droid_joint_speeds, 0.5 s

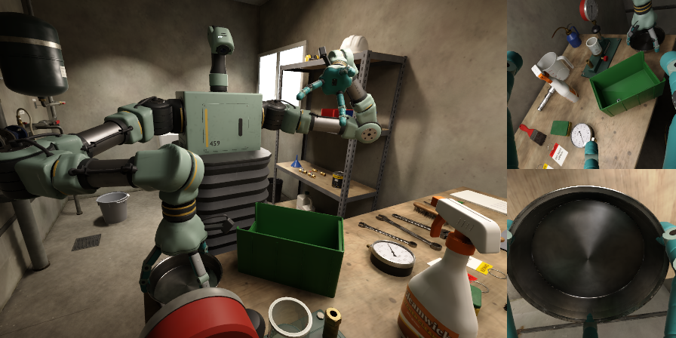R joints 75 46 -79 113 -138 115 -111, 455 -219 952, 0 0 -100, 75 -67 0, 139, tips 0 -84 145, 65 35 147, -65 35 147. L joints 71 58 -4 139 -110 110 -91, 362 204 1314, 58 -65 -48, -73 -68 3, 142, tips 0 82 147, 71 -41 147, -71 -41 147. Torso joints 419. Camera 857 -271 1317, -85 43 -30, 44 90 3

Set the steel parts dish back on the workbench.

[-0.04, 0.00, -0.02, -0.02, -0.02, -0.05, 0.01, 0.32, 0.000, -0.061, -0.007, 0.050, 0.044, 0.001, -0.052, 0.042, 0.001, 0.00, 0.00, 0.00, 0.00, 0.00, 0.00, 0.00, 0.00, 0.000, 0.000, 0.000, 0.000, 0.000, 0.000, 0.000, 0.000, 0.000, 0.000]
